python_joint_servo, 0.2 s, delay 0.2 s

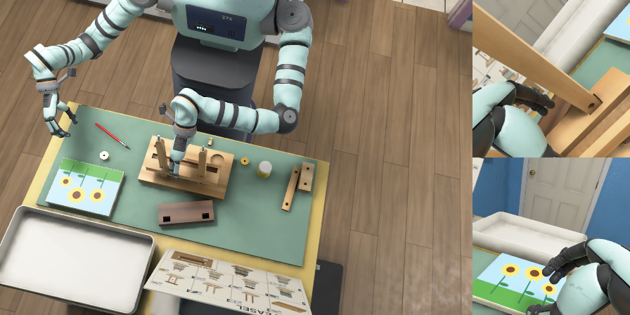R joints 24 38 24 111 91 -102 58, 514 -345 171, 17 55 -82, 98 -13 12, 35, tips 13 15 104, 20 64 105, 6 63 105. L joints 77 24 -54 98 79 -125 115, 530 -11 142, -1 4 -100, -100 0 1, 74, tips 12 4 105, 20 -83 106, 6 -83 105. Torso joints 229. Base. Camera 999 161 1312, -41 -1 -91, -21 97 9
right.servo_j([0.427, 0.656, 0.417, 1.939, 1.592, -1.787, 1.015])
right.gripper.move(0.035)
right.move_thumb(0.013, 0.015, 0.104)
right.move_index(0.020, 0.064, 0.105)
right.move_middle(0.006, 0.063, 0.105)
left.servo_j([1.338, 0.423, -0.943, 1.702, 1.384, -2.177, 2.012])
left.gripper.move(0.074)
left.move_thumb(0.012, 0.004, 0.105)
left.move_index(0.020, -0.083, 0.106)
left.move_middle(0.006, -0.083, 0.105)
torso.move(0.229)
base.move(0.000, 0.000, 0.000)

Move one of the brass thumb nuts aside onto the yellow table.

right.servo_j([0.449, 0.625, 0.232, 1.989, 1.388, -1.857, 1.023])
right.gripper.move(0.045)
right.move_thumb(0.013, 0.010, 0.104)
right.move_index(0.020, 0.068, 0.105)
right.move_middle(0.006, 0.068, 0.105)
left.gripper.move(0.075)
